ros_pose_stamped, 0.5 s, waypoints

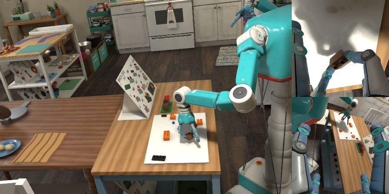R 326 -53 418, -31 82 -48, 94 20 -27, 126, tips 0 -73 123, 72 0 123, 0 72 123, -72 0 123. L 108 612 49, -12 2 -99, -10 -99 -1, 25, tips 0 18 122, 85 0 117, 0 -20 122, -77 0 121. Base. Camera -861 1404 912, 77 -46 -45, -57 -81 -14
right_pose: {position: {x: 0.3261, y: -0.0530, z: 0.4183}, orientation: {x: -0.592, y: -0.623, z: -0.221, w: 0.461}}
right_gripper: {position: 0.1261}
right_thumb: {thumb_x: 0.0000, thumb_y: -0.0726, thumb_z: 0.1232}
right_index: {index_x: 0.0724, index_y: 0.0000, index_z: 0.1233}
right_middle: {middle_x: 0.0000, middle_y: 0.0724, middle_z: 0.1233}
right_ring: {ring_x: -0.0724, ring_y: 0.0000, ring_z: 0.1233}
left_pose: {position: {x: 0.1080, y: 0.6123, z: 0.0490}, orientation: {x: -0.997, y: 0.050, z: 0.059, w: 0.009}}
left_gripper: {position: 0.0249}
left_thumb: {thumb_x: 0.0000, thumb_y: 0.0179, thumb_z: 0.1219}
left_index: {index_x: 0.0854, index_y: 0.0000, index_z: 0.1173}
left_middle: {middle_x: 0.0000, middle_y: -0.0204, middle_z: 0.1222}
left_ring: {ring_x: -0.0767, ring_y: 0.0000, ring_z: 0.1215}
base: {forward: 0.0000, left: 0.0000, turn_left: 0.000}

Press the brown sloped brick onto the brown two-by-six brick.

right_pose: {position: {x: 0.3259, y: -0.0531, z: 0.4184}, orientation: {x: -0.591, y: -0.624, z: -0.221, w: 0.461}}
left_pose: {position: {x: 0.1250, y: 0.5962, z: 0.1804}, orientation: {x: -0.976, y: -0.215, z: 0.004, w: 0.013}}
left_gripper: {position: 0.0098}
left_thumb: {thumb_x: 0.0000, thumb_y: -0.0082, thumb_z: 0.1042}
left_index: {index_x: 0.0861, index_y: 0.0000, index_z: 0.1170}
left_middle: {middle_x: 0.0000, middle_y: 0.0175, middle_z: 0.0934}
left_ring: {ring_x: -0.0764, ring_y: 0.0000, ring_z: 0.1216}
base: {forward: -0.0002, left: 0.0001, turn_left: 0.000}
